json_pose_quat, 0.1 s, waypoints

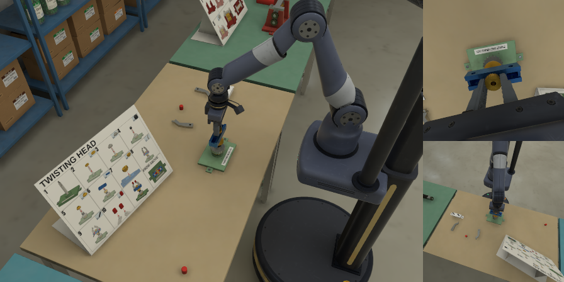R 482 121 144, 0 0 -100, -9 100 0, 27. Base. Camera 152 1077 1152, 24 -64 -73, -94 -35 0
{"arm": {"position": [0.482, 0.121, 0.144], "rotation": [0.001, 0.047, -0.999, -0.001], "gripper": 0.027}, "base": [0.000, 0.000, 0.000]}

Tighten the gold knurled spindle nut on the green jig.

{"arm": {"position": [0.479, 0.120, 0.144], "rotation": [0.007, -0.312, -0.950, 0.000], "gripper": 0.000}, "base": [0.000, 0.001, 0.001]}
